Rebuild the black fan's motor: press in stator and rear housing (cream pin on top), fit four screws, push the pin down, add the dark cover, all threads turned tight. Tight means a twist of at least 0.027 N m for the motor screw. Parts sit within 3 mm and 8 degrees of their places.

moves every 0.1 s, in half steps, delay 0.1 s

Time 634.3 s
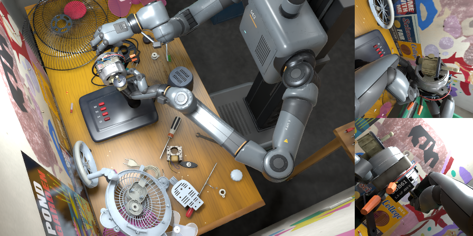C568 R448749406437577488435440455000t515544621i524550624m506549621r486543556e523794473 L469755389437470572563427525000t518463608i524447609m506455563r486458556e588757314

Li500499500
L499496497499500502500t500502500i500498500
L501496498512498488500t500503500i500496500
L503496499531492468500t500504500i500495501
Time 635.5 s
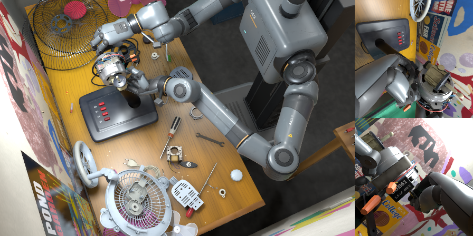C568 R448749406437577488435440455000t515544621i524550624m506549621r486543556e523794473 L469754389419476554530405502005t518469608i525438609m506457574r487460566e587745313

L500498500500510484500i500505500
L500496500500516472500t500496500i500506500e498400511
L503494499500514477500t500497500i500506500
L502494501497512486500t500502499i500506499e498446511
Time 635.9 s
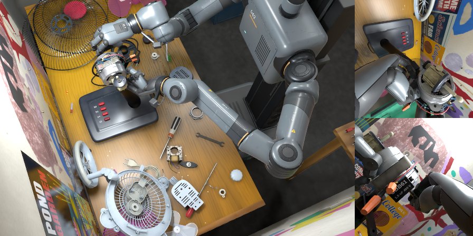C568 R448748406437577488435440455000t515544621i524550624m506549621r486543556e523794473 L469754389421486560517401500000t517464608i525444609m506457574r487460566e587730315

L500498500496508495500t500500499i500502499
L501498498498504499500t501493497i500506496m500500498r500500498
Lt502487494i499512492m500500497r500500497
Lt502486493i499513491m500500497r500500497
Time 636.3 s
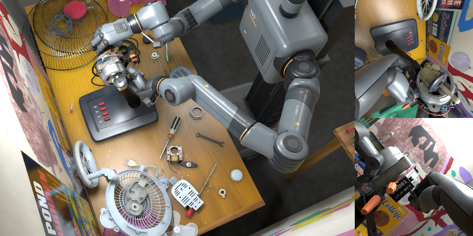C568 R448749406437577488435440455000t515544621i524550624m506549621r486543556e523794473 L469754389424490564514401501000t517464607i524447609m506457573r487460565e587727315

L500500500495500509500t502489494i499511492m500500497r500500497
L500502500487500525500t502491496i499510494m500500497r500500497
L501502498482500534500t502493497i499508495m500500497r500500497
L501502498480502537500t502492496i499509494m500500497r500500497
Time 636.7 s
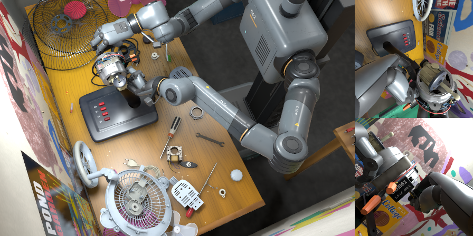C568 R448749406437577488435440455000t515544621i524550624m506549621r486543556e523794473 L469754389425486565525403507000t517464607i524447609m506457569r487460561e587732314

L499502497482502538500t502490495i499510493m500500497
L498502499482502538500t502488494i499512492m500500497r500499498
L498502499481502540500t503487493i499513491
L497500498481502540500t503485492i499514490m500499498r500499499
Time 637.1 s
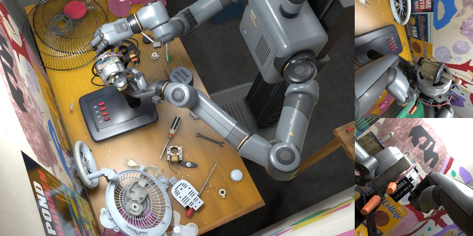C568 R448749406437577488435440455000t515544621i524550624m506549621r486543556e523794473 L469755389432475569550416520000t517464607i524447609m506456565r487459558e588748313

L498500499485500528500t503483491i499516489r500499499
L499498497494500513500m500499499r500499499
Lr500499499
Lt502483490r500499499
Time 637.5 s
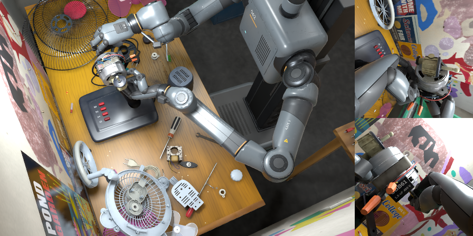C568 R448749406437577488435440455000t515544621i524550624m506549621r486543556e523794473 L469755389437470571563427525000t518464608i524448609m506455564r487458557e588757314

Li499514489
L500496500499500502500t501492496i500507495
Lt500501500i500500501r500501501
L499496497498500503500i500499500
Lt500502500i500498500
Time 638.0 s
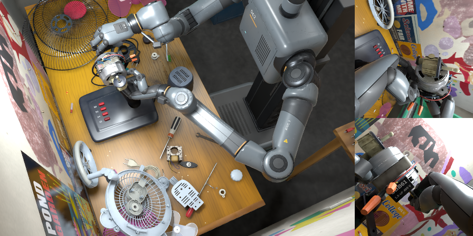C568 R448749406437577488435440455000t515544621i524550624m506549621r486543556e523794473 L469755389437469571564427525000t518465608i524448609m506455564r487458557e588758314

L503494499512496488500t500503500i500497500
L504494500531492465500t500504500i500495501
L506494501543488452500t500504500i501490501m500501505r500501504e497434493
L508496502545486450500t500501500i501490500m500500506r500501505
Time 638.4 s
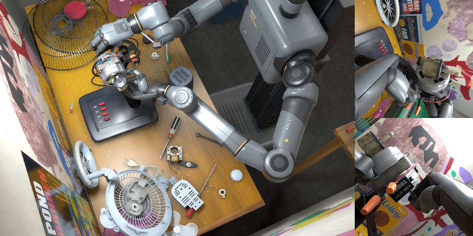C568 R448748406437577488435440455000t515544621i524550624m506549621r486543556e523794473 L469754389430470564551415516002t518468608i525444609m506455564r487458557e588750313

L507498504531488460500m500500506r500501506
L505498503514494481500t499499500i500500499m500500506r500501505
L503498499i500503500m500501505r500500504
hold
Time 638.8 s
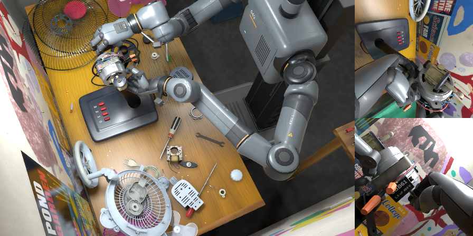C568 R448749406437577488435440455000t515544621i524550624m506549621r486543556e523794473 L469754389419476554529404502006t517468608i525437609m506456572r487460565e587744313

hold
hold
L502498501499508486500t500498499i500503500
L500496500499516474500t500496500i499505500e499406509
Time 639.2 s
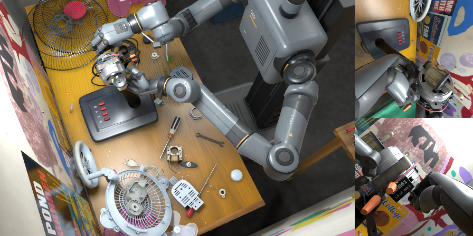C568 R448749406437577488435440455000t515544621i524550624m506549621r486543556e523794473 L469755389419477555528404502004t517468608i525439609m506457574r487459566e587740313

L500492500499516474500t500496500e498400515
L500494500498512485500t500497500i499505500e499434513
L502498501497508493500t500497500i499505500
Lt500497500i499505500
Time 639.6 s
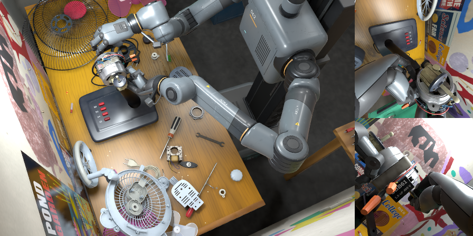C568 R448749406437577488435440455000t515544621i524550624m506549621r486543556e523794473 L469754389423489563514401501000t517464608i525445609m506457574r487459566e587726316

L503498499t500499500i500500499
Lt501495497i499505496m500500499
L500498500496500507500t502489493i499511492m500500497r500500497
L498500499488502521500t503484491i499516489
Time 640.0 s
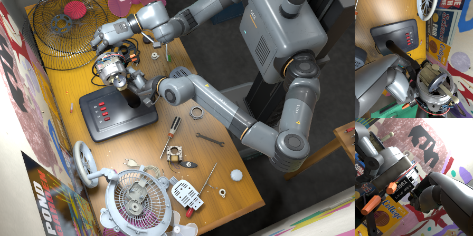C568 R448749406437577488435440455000t515544621i524550624m506549621r486543556e523794473 L469754389424490564514401501000t517463608i525446609m506457574r487459566e587726316

L499502497483502532500m500500497r500500497
L501502498482502538500t504484491i499517489m500500497r500500497
L501502498482502538500m500500497
L498502499482502538500m500500497r500500497
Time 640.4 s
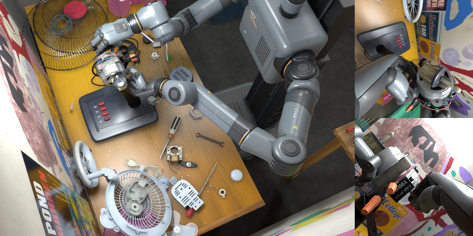C568 R448749406437577488434440455000t515544621i524550624m506549621r486543556e523794473 L469754389428481567537408513000t516463608i524447610m506457570r487459562e588738313

L498500499481502540500
L497500498481502540500m500500497r500499497
L497498498483500532500t503485491i499515490m500500497
Lt503484490i499515489r500499498
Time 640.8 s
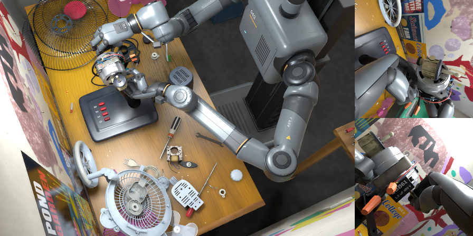C568 R448749406437577488434440455000t515544621i524550624m506549621r486543556e523794473 L469755389436471571560424523000t517464608i524447609m506456566r487459558e588755313

L498496499497500505500t503483490m500499498r500499498
hold
Lt502483489m500499499
Lt501490494i499509494
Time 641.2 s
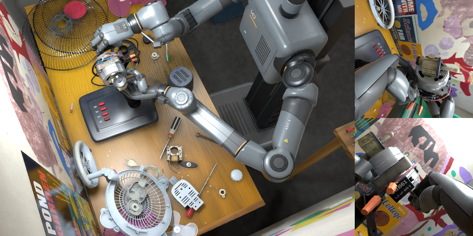C568 R448749406437577488435440455000t515544621i524550624m506549621r486543556e523794473 L469755389437470571563427525000t518464608i524447609m506456564r486458556e588757314

L498494499498500503500t500499500i500501500m500501501r500500501
Lt500501500i500499500
Lt500502500i500498500
L501494498508498491500t500503500i500497500
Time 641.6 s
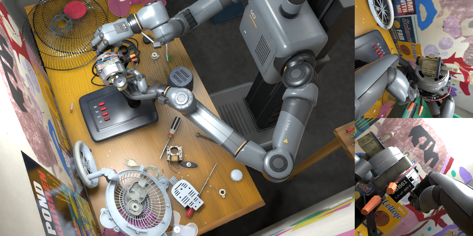C568 R448749406437577488435440455000t515544621i524550624m506549621r486543556e523794473 L469755389437469571564427525000t518464608i524447609m506456564r486458557e588757314

L504494500527492472500t500504500i500496501
L506494501539488456500t500506500i501491501m500500503r500501503
L506494501543486449500t500503499i501490500m500500506r500502506e493432496
L508496502536488456500t500500499m500500506r500502506
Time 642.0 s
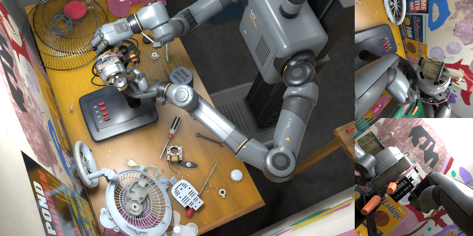C568 R448749406437577489435440455000t515544621i524550624m506549621r486543556e523794473 L469754389426471561544411512004t518469608i525441609m506457566r487458559e588746313

L507500504519494476500i500499500m500500506r500501505
Li500502500m500500504r500500504
Lm500500503
hold
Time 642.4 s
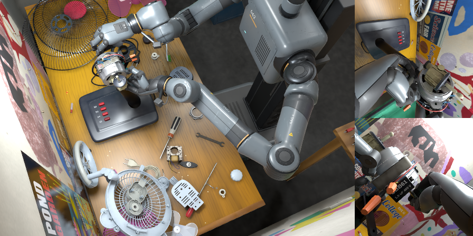C568 R448749406437577488435440455000t515544621i524550624m506549621r486543556e523794473 L469754389419476554529404502005t518469607i525438609m506457573r487460566e587743313

L500498500499502495500t500496500i500504500
L500498500500510481500i500505500
L500496500502516473500i500505500e499398513
L501494498499514478500t500497500i500505500
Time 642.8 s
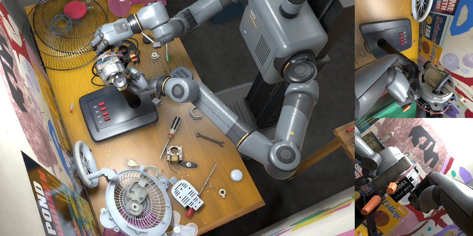C568 R448749406437577488435440455000t515544621i524550624m506549621r486543556e523794473 L469754389420483558521402501000t518466607i525442609m506457574r487460566e587732314

L501494498496510488500t500502500i500505500e499444513
L501498498496508495500i500505500
Lt500498499i500503499
Lt501489496i499508494m500500498r500500498
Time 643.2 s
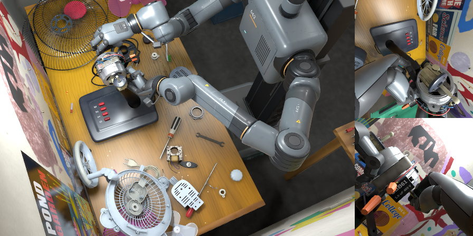C568 R448749406437577488435440455000t515544621i524550624m506549621r486543556e523794473 L469754389424490564514401501000t517466607i524448609m506457574r487460566e587724316

Lt503481491i499514489m500500497r500500497
L500500500494500510500t504482490i499516487m500500497r500500497
L500502500486500527500t503486492i499514489m500500497r500500497
L500502500481502535500t504484491i499515488m500500497r500500497
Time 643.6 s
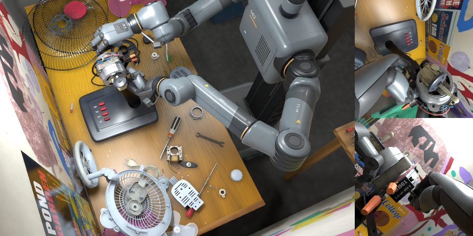C568 R448749406437577488435440455000t515544621i524550624m506549621r486543556e523794473 L469754389424488564519402505000t516463607i524447609m506457571r487459563e587727315

L500502500482502538500t505482490i499517486m500500497r500500497
L498502499482502538500t505480488i499519484m500500497r500500497
L498502499482502538500m500500497
L498502499482502538500m500500497r500499497
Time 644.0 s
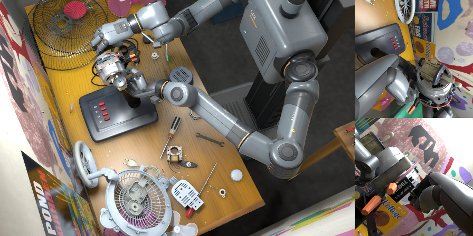C568 R448749406437577488435440455000t515544621i524550624m506549621r486543556e523794473 L469754389430477568545412517000t517464607i524447609m506457567r487459559e588743313

L497500498482502538500t504479487m500500497
L498500496486500527500
Lt504478487i499517487m500499499r500499499
Lt505482490
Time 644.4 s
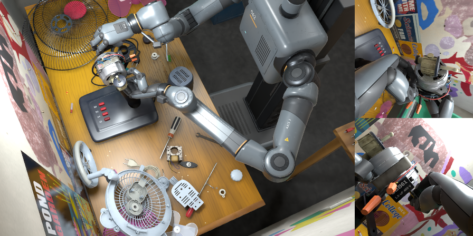C568 R448749406437577488435440455000t515545621i524550624m506549621r486543556e523794473 L469755389436470571563427526000t516459605i524451606m506456564r487458557e588755314

L500498500t505483490i499516488m500499499
Lt506483490r500499500
L500496500499500502500t505487493i499512491m500500501r500500501
Lt504498499i500500498m500500506r500501505
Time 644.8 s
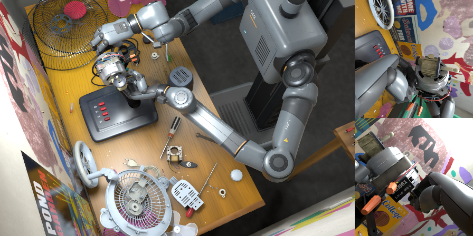C568 R448749406437577488435440455000t515544621i524550624m506549621r486543556e523794473 L468755389436470571563427526000t514456604i524453606m506455563r486457556e588756314

L503496499t503510503i501488503m500501508r500502508
Lt502512503i501485503m500500506r500500507
L501498498514496485500t501510502i501486503m500500506r500501505
L503498499532492466500i501489503r500501503
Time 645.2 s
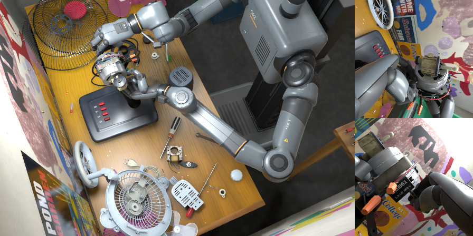C568 R448749406437577488435440455000t515544621i524550624m506549621r486543556e523794473 L469755389436470571563426525000t517466607i525442607m506456571r487459564e588754313

L506496501542488453500e498442496
L510496503545486450500t501500500i500498501
L510498503532488463500i500503500
Li500504499
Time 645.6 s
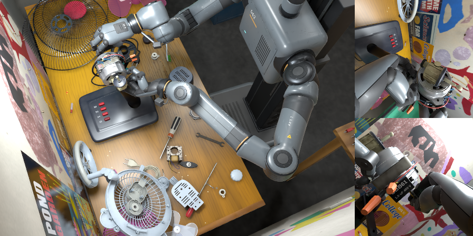C568 R448749406437577488435440455000t515544621i524550624m506549621r486543556e523794473 L469754389421474556534406504007t517469607i526435610m506456575r487460567e587744313

Li500504499
hold
hold
L500498500501508487500t500498500i500504500
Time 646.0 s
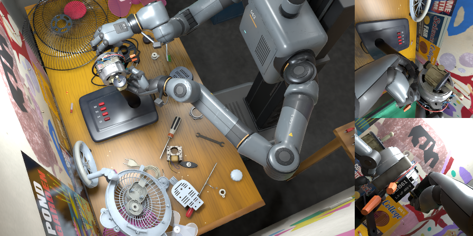C568 R448749406437577488435440455000t515544621i524550624m506549621r486543556e523794473 L469754389419476554530405502005t517469607i525439609m506456575r487460567e587743313

L498496499500514472500t500497500i500505500
L500492500499516474500i500505500
L502494501498514485500t500497500i500505500
L502498501496510491500t500497501i499505500
